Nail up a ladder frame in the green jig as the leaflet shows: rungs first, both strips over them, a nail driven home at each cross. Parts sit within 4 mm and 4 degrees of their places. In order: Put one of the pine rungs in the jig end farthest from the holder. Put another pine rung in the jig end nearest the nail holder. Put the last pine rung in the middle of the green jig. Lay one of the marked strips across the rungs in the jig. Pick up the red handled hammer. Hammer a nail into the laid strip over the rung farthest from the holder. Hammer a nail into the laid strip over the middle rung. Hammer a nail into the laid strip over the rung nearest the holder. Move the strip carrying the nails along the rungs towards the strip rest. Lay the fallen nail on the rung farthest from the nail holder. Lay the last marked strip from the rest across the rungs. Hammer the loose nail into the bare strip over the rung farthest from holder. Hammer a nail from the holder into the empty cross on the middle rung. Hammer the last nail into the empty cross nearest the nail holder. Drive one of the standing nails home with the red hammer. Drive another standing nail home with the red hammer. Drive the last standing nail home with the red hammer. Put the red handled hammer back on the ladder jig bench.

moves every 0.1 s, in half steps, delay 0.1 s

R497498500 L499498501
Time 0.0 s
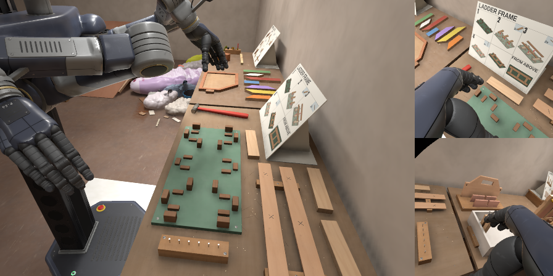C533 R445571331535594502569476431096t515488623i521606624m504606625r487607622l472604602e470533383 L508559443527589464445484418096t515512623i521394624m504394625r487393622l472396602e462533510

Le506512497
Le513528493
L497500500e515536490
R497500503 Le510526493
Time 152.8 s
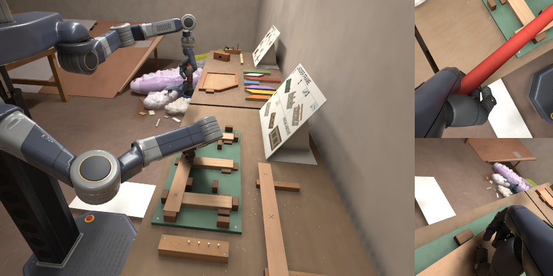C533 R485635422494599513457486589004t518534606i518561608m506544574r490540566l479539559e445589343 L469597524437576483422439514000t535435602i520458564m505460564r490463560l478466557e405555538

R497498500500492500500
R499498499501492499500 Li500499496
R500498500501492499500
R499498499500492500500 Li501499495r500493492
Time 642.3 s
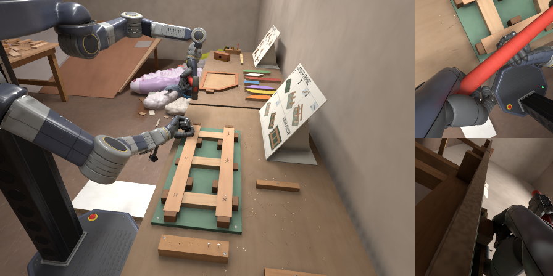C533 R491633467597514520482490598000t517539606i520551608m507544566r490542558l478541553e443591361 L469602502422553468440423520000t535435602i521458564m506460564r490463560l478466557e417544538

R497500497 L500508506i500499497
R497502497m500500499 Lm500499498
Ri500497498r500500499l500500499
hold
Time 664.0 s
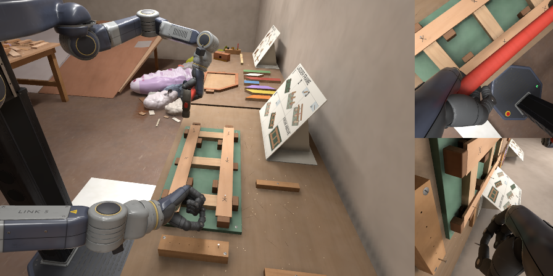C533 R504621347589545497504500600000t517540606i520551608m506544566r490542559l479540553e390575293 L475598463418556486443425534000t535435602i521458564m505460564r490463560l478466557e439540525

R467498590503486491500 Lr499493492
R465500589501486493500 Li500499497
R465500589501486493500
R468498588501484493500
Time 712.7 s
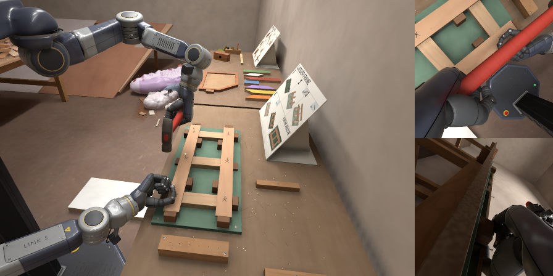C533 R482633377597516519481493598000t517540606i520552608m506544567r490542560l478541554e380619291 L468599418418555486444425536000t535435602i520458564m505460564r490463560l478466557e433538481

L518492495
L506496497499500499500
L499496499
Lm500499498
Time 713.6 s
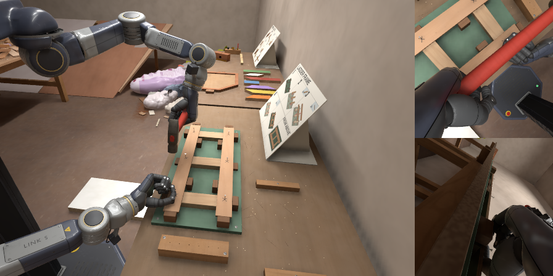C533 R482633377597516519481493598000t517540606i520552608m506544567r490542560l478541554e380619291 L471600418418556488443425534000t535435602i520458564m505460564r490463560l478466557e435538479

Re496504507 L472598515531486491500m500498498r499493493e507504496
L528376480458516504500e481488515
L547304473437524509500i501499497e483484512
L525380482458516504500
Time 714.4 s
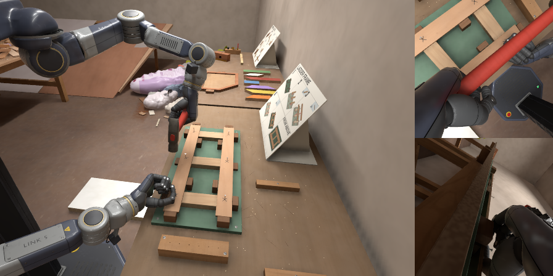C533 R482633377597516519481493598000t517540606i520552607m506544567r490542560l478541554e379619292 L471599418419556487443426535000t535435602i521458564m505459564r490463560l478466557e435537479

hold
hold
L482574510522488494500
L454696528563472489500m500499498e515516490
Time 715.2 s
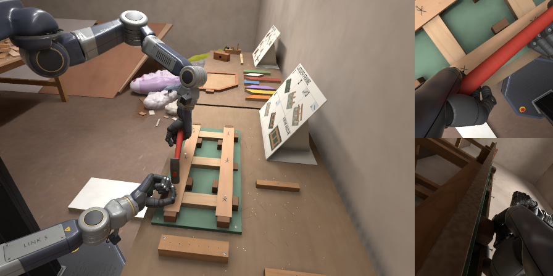C533 R482633377597516519481493598000t517540606i520552608m506544567r490542560l478541554e379619292 L469610420420559490440422520000t535435602i521458564m506459564r490463560l478466557e436538478

L507452493
L499494499493502502500m499499498
hold
Lr499493492l500493490
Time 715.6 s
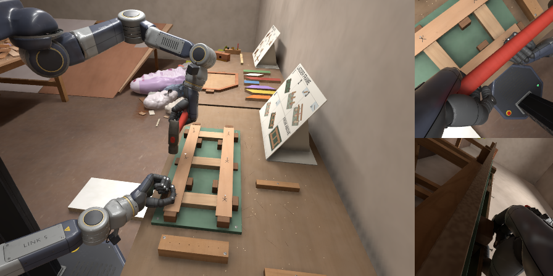C533 R482633377597516519481493598000t517540606i520552608m506544567r490542560l478541554e379619292 L472599418418556487444425534000t535435602i520458564m505460564r490463560l478466558e435537478

L494508500500498497500i500499496
L472602515532484492500e496504504
L446708531568470484500e515516490
L465614516537484491500e506508497
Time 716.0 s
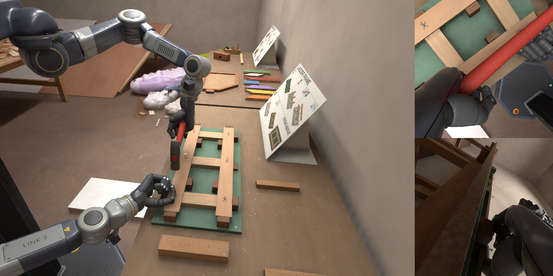C533 R482633377597516519481493598000t517540606i520552608m506544567r490542560l478541554e379619292 L468615421421560492439422515000t535435602i520458564m505460564r490463560l478466557e435537478

L522394483463514504500i501499497m500499497e481488515
L549300472434526509500e482486513
L528368480452518504500m501499498e492496506
L506458494e497504503
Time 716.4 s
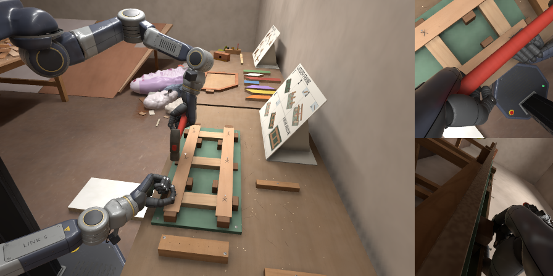C533 R482633377597516519481493598000t517540606i520552608m506544567r490542560l478541554e379619292 L471599418419557487442425532000t535435602i521458564m505460564r490463560l478466557e435536478

hold
hold
Ll499493491
Li500499496
L483564509518492495500
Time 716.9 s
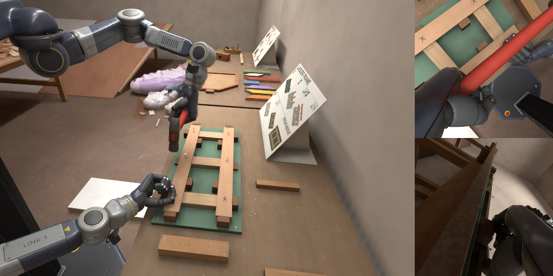C533 R482633377597516519481493598000t517540606i520552608m506544567r490542560l478541554e379619292 L471598418418555486444425534000t535435602i521458564m506460564r490463560l478466557e435536478

L455686526558478486500e510518496
L455676526555480486500e517514488
L504474496489506497500i499499497e492494506
L549312472435524507500m499499498e481486515
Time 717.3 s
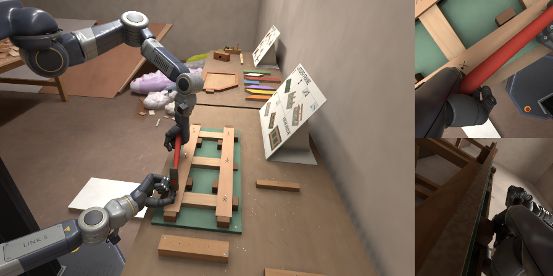C533 R482633377597516519481493598000t517540606i520552608m506544567r490542560l478541554e379619292 L465625423422562496437422505000t535435602i521458563m506460564r490463560l478466557e438539476

L539338476445520506500
L510436493476510502500l500493490
Li500499496
L499496499494500500500m500499498
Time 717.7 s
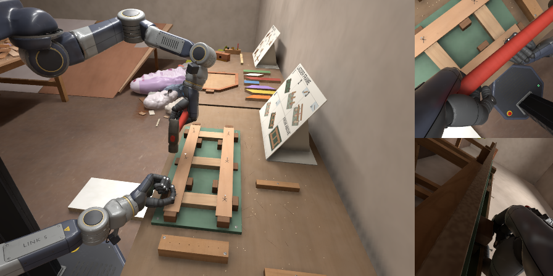C533 R482633377597516519481493598000t517540606i520552608m506544567r490542560l478541554e379619292 L472598418418556488444425535000t535435602i520458564m505460564r490463560l478466557e435536478

hold
hold
Li501499496
L497498497
L490496496499498499500m501499498
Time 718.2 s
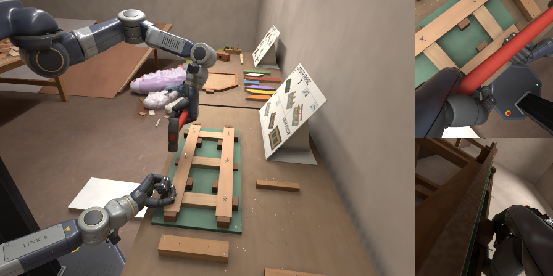C533 R482633377597516519481493598000t517540606i520552608m506544567r490542560l478541554e379619292 L472598418418555487444425536000t535435602i521458564m505460564r490463560l478466557e435537478

L486494497
hold
Lm500499498
hold
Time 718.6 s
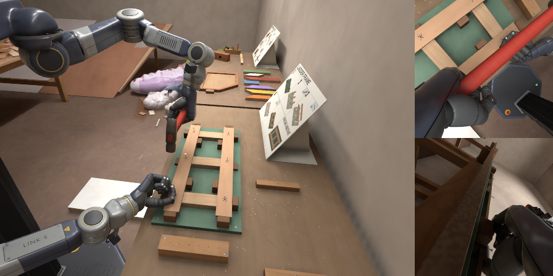C533 R482633377597516519481493598000t517540606i520552608m506544567r490542560l478541554e379619292 L470598418418556487444425534000t535435602i521458564m506460564r490463560l478466557e434536479

Li500499496
hold
hold
L476624516537482491500e504508498
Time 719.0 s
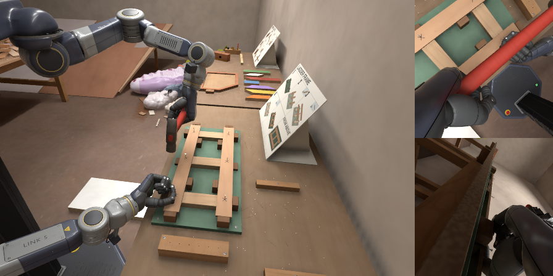C533 R482633377597516519481493598000t517540606i520552608m506544567r490542560l478541554e379619292 L470598418418556487444425535000t535435602i521458564m506460564r490463560l478466557e434536479

L454734531572468483500i499499496m499499498l499493491e526522481
L475590512525490494500e507510496
L525352477451518505500e476488519
L535304475436524506500i500499496e474482519
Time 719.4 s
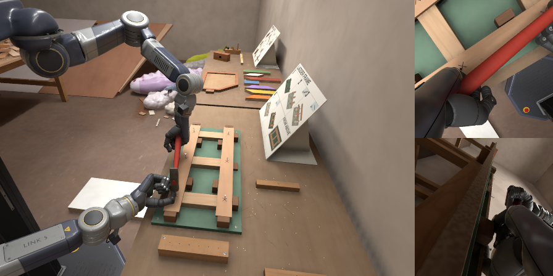C533 R482633377597516520481493598000t517540606i520552607m506544567r490542560l478541554e379619292 L467618421421560492439422512000t535435602i520458564m505460564r490463560l478466557e437538477

L514396488462514502500m500499498
L500476497487504502500
hold
Ll500493490
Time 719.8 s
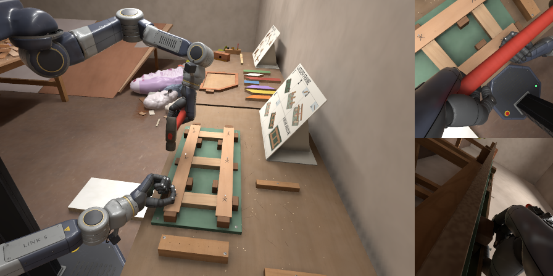C533 R482633377597516519481493598000t517540606i520552608m506544567r490542560l478541554e379619292 L470598418418556486443425535000t535435602i520458564m505460564r490463560l478466557e434536479

hold
L497504500499500499500i501499497m501499498
L482598513530486492500e504508498
L460716528569470486500e529518478
L473622516539486491500
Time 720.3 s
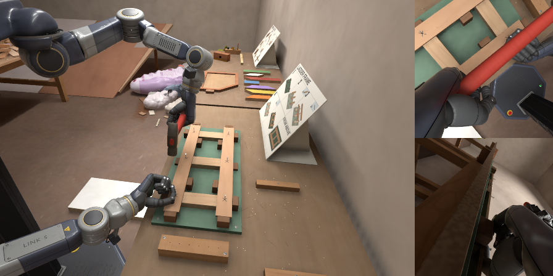C533 R482633377597516519481493598000t517540606i520552608m506544567r490542560l478541554e379619292 L469607420420558488441423525000t535435602i521458563m506460564r490463560l478466557e434536479

L518392484463516504500e479488516
L535300475437526509500e474480519
L518374484456518502500
Ri500498499 L503464494m499498499l499493490
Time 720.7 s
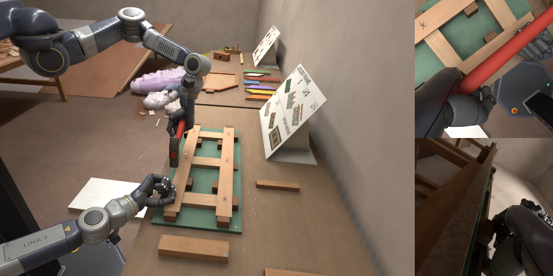C533 R482633377597516519481493598000t517540606i520552608m506544567r490542560l478541554e379619292 L470602419419557488442424529000t535435602i521458564m506460564r490463560l478466557e435535478

hold
Rm500499501l501499500 Li500499496
Rr500500501
Li499499496m500499498
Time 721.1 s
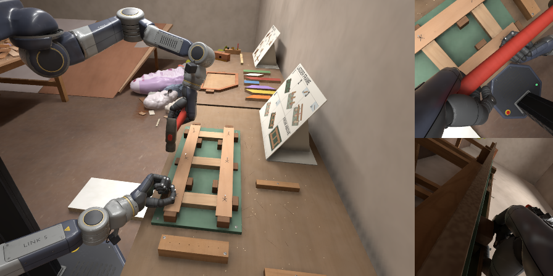C533 R482633377597516519481493598000t517540606i519552608m507544567r490542560l479540554e379619292 L470598418418555488444425535000t535435602i521458564m505459564r490463560l478466557e435535478

L497500500
L496504502497498500500
L494504500
hold
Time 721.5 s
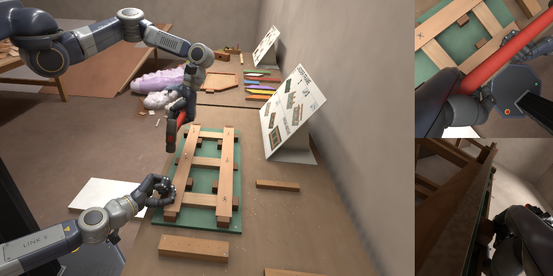C533 R482633377597516519481493598000t517540606i519552608m507543568r490542560l479540554e379619292 L470599419417555487444424534000t535435602i520458564m505460564r490463560l478466557e434535479

hold
L496518502503496497500
L479624516538482489500i500500496e504508498
L461720529569470483500e533518474
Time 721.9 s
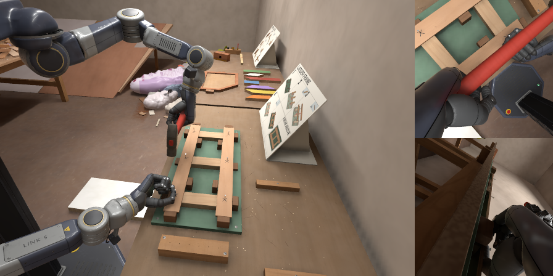C533 R482633377597516519481493598000t517540606i519552608m507543568r490542560l479540554e379619292 L469604419419557488442423527000t535435602i520458563m505460564r490463560l478466557e434536479

L483582509522490491500i501499497m501499498r499493493e508506494
L526352475449520504500e474490522
L533304477438526507500e474482519
L512394487465516502500e490496507
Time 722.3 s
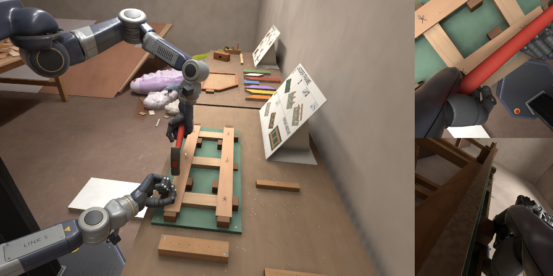C533 R482633377597516519481493598000t517540606i519552608m507543568r490542560l479540554e379619292 L469606419420558488441424526000t535435602i521458563m506460564r490463560l478466557e435536478

Le497504503
L500496497494500500500m500499498
Ll500493491
Lm499499498
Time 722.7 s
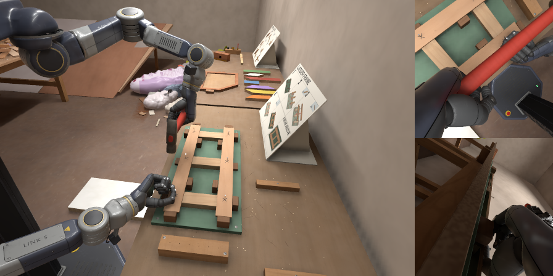C533 R482633377597516519481493598000t517540606i519552608m507543568r490542560l479540554e379619292 L470599418418556487443425534000t535435602i521458563m506460564r490463560l478466557e434535479

L496504502499500499500
L481598515531486494500e506508497
L458716529570472484500i500498497e529518478
L473622516538486489500e518512487
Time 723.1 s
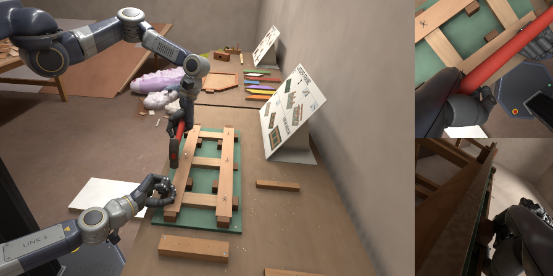C533 R482633377597516519481493598000t517540606i519552608m507543568r490542560l479540554e379619292 L467615421421560491439422515000t535435602i521458563m505460564r490463560l478466557e435536478

L518392481463514504500m500499497e479488516
L533302474437526509500i500498497e472482520
L518374484456518502500r499493492
L503462497
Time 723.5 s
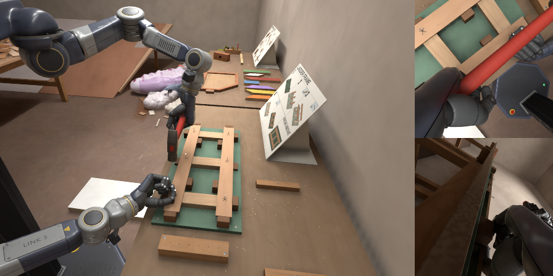C533 R482633377597516519481493598000t517540606i519552608m507543568r490542560l479540554e379619292 L470600419419557488442425532000t535435602i521458564m505460564r490463560l478466558e435535478

Li500499497
hold
hold
L497502497497500500500
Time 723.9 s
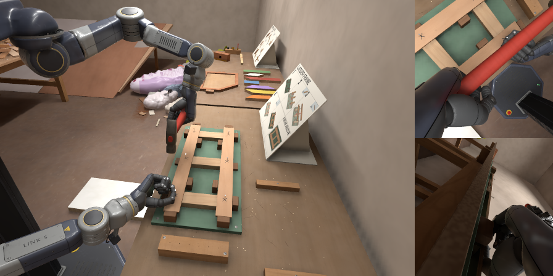C533 R482633377597516519481493598000t517540606i519552608m507543568r490542560l479540554e379619292 L470599419418556488443425534000t535435602i521458564m505460564r490463560l478466558e434535479

L497506497m501499498
L497502497497500500500l499494490
hold
hold
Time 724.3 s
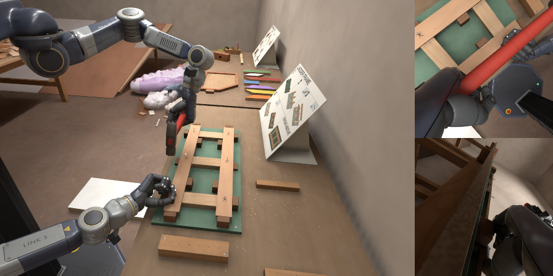C533 R482633377597516519481493598000t517540606i519552608m507543568r490542560l479540554e379619292 L470600418418555488444424533000t535435602i521458564m506460564r490463560l478466557e435535478

L497498500m500499498
Li500500496
Ri500497499 Ll500493490
Rr500500499 Lr500493492
Ri501497498m500501499 L494524503506496497500m499499498
Rl500501499 L476630516541480489500e507506496
Ri500498499 L460718528568470484500e535518472
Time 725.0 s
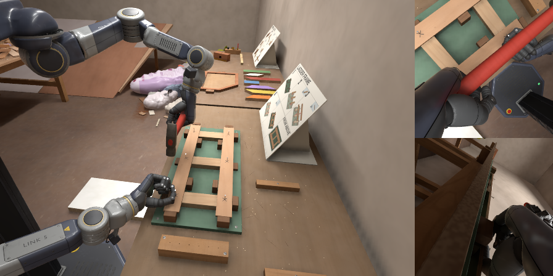C533 R482633377597516519481493598000t517540606i519552608m507544567r490542560l479540554e379619292 L469602419418556489443423531000t535435602i521458564m506460564r490463560l478466557e435536478

Rl500500501 L482578510521490492500e508506494
Rm500500501 L526356478452518504500e471488525
Rr500500501e501500501 L535304475438526507500i500498497r499493493e471482522
L514390486462516502500
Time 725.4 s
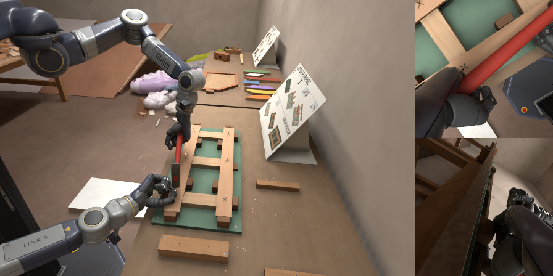C533 R482633377597516520481493598000t517540606i519552608m507544567r490542560l479540554e379619292 L468614420420559490440422517000t535435602i521458563m505460564r491463560l478466557e436536478

L501470496m501499498
hold
Li500498497
hold
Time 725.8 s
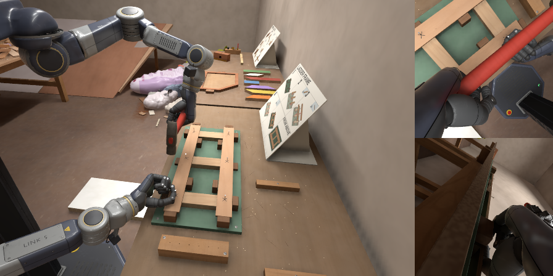C533 R482633377597516519481493598000t517540606i519552608m507544567r490542560l479540555e379619292 L470600419418556488443425533000t535435602i520458563m506460564r490463560l478466557e434535478

L497500500l500493491
L483582512524488492500
Rt501503499i501497498 L464698526563474486500e528518480
Rt501502499 L468654519549482489500i500498498e529510475
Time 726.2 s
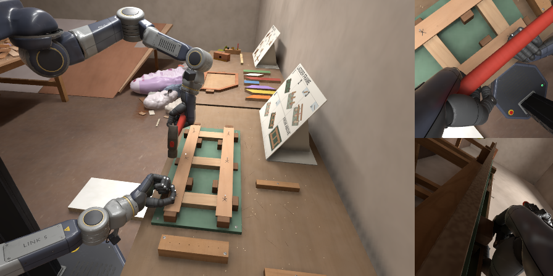C533 R482633377597516519481493598000t517540606i519552608m507544567r490542560l479540555e379619292 L469608420420559489441423524000t535435602i520458563m506460564r490463560l478466557e435536479

L508444491482508499500e483488512
L535306475438524507500r499493493e465482528
L524348478448520505500l499493490e481488515
L504446493m499499498e496502504
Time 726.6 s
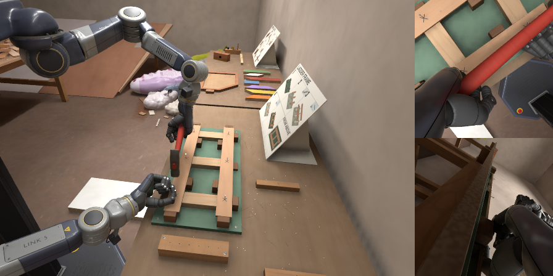C533 R482633377597516519481493598000t517540606i520552608m507544568r490542560l479540555e379619292 L469607420420559489441423525000t535435602i520457564m506460564r490463560l478466557e435534478

Li500499496
hold
Rt500503499r499500499l500500499
Rm500500499 Li501500496
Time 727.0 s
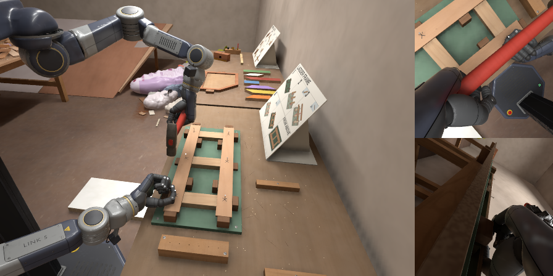C533 R482633377597516520481493598000t517540606i520552608m507544568r490542560l479540555e379619292 L470600419418556488443425533000t535435602i520457564m505460564r490463560l478466557e434534478

Rt500502499i500498499 Lm500499499
R496498499t500500499i500499500m500500501r501500501l500500501
R491496497t500499500i500501500m500500501
R484492496t500497500i500503500
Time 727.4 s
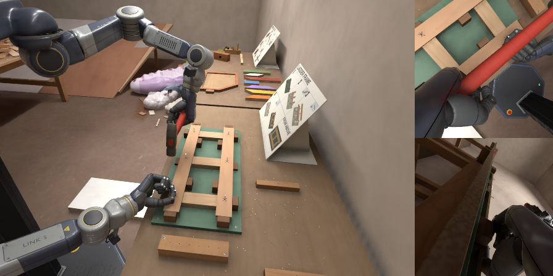C533 R482633377597516519481493598000t517540606i519552608m507544568r490542560l478540555e379619292 L470600419418556488443424533000t535435602i521458564m505460564r490463560l478466557e434534478

R479486496499500501500t500495500i500504499 L496496507
R474476495496498507500t500495500i499506499m500500501r500500501l501500501 L491496530497496500500i500500496
R477468495495496511500t500498500m500499504r499500502l500500502 L490498551499490501500m501499498
R486466500493496516500m500499505e642396412 L489498567499488501500
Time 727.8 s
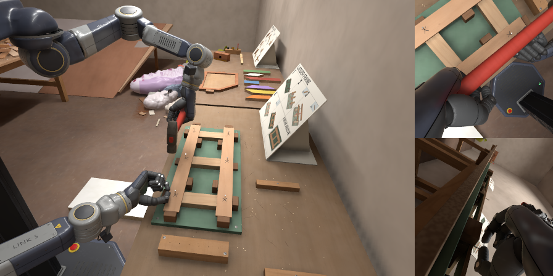C533 R478630376596520520481495598001t517535606i519558607m507544569r491542561l479540556e384614282 L469600423418556486443424531000t535435602i521458564m505460564r490463560l478466557e433534480

R493468504491498519500m500500502r499500502l500500502e646384443 L488498574499488501500i499500495
R500472514489498523500m500500502r500500502e641382480 L485498582499486501500r499493492
R505478527486496526500e633382511 L481498592499486501500
R512490545489496529500m500500502r500500501l500500501e624388547 L481496592499486501500m499498498
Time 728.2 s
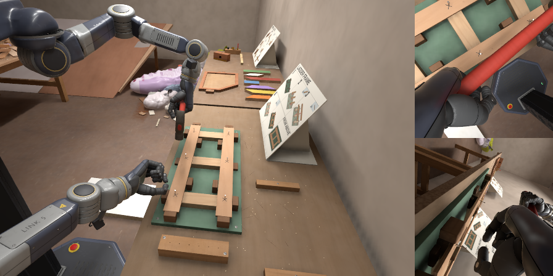C533 R477624379591537520479499598001t517535606i518559608m507543573r490542564l478540558e415590269 L467600440419554479442422523000t535435602i520458564m506460564r490463560l478466557e424534486

R518500562491496530500t501499500r500499501e611398575 L484496584500486503500i500499496
R526504569492496531500e593406588 L486498564499490501500
R524506567494498530500t500499500r500499501l501499501e574410593 L490498543497494500500
R518502553495498523500r500499501 L493496521497496500500
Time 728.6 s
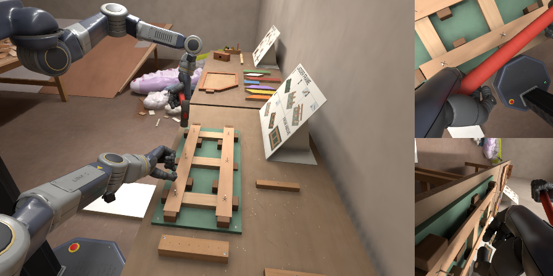C533 R482625393579558519476500597002t518535606i518560608m507543574r490541565l478540559e440567283 L464600457420552472442420517000t535435602i520458564m505460564r490463560l478466557e416533490

R512500536498498517500
R505498518499498510500
R499500504 L498496496
hold
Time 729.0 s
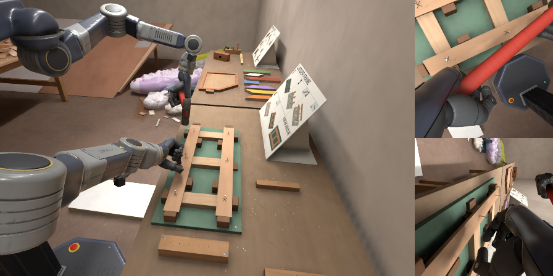C533 R484626400572567519475500597002t518534606i518560608m507543574r490540566l479539560e448554297 L464600459419552471443420516000t535435602i520458564m505460564r490463560l478466557e415534491

Lm500499498r500493492
Rt500502500i500498500
R499510499t500504500i500496500 Li501499495
R500526497500502500500i500495500
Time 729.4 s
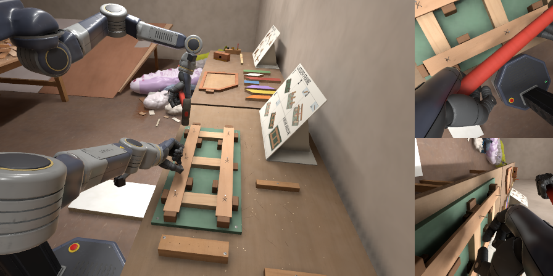C533 R484627400572567519475500597001t517535606i518558608m507543574r490540566l479539560e448554297 L464600459419552471443419516000t535435602i520458564m505460564r490463560l478466557e415534491

R498532496i501495500 Ll500493491
R497530497t500502500i501495500
R497522497
R497512497t500503500i500498500 Li500499496
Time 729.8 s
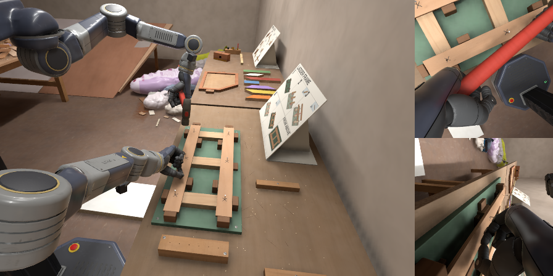C533 R484634400572567518476500597000t518539606i519552608m507543574r490540566l479539560e447561297 L464600459419552471443419516000t535435602i521458564m505460564r491463560l478466557e415534491

R499506499t500504500 Lm501498498
R499506499t500504500 Lr499493493
Rt500501499i500497499m500500499r500500499l500500499
R497506497t501503498i501495498m500500497r500501498l500500498 Li499499496m500499498
